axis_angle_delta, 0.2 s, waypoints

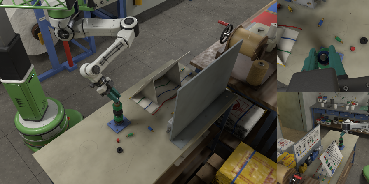R 653 -276 242, 63 -11 -77, -18 -98 0, 25. Base. Camera 853 -1180 1231, -6 70 -72, 100 9 0

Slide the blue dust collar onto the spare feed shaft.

position: -0.1 0.0 -0.1; gripper: 0.0
base: 0.0 0.0 0.0
